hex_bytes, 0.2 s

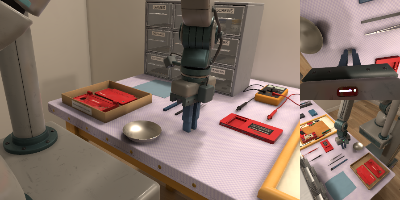R 107 284 536, 0 100 0, 74 0 68, 12. Camera 1046, 1 38 93, 100 -3 0

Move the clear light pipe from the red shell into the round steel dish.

8028027DA800800800E58
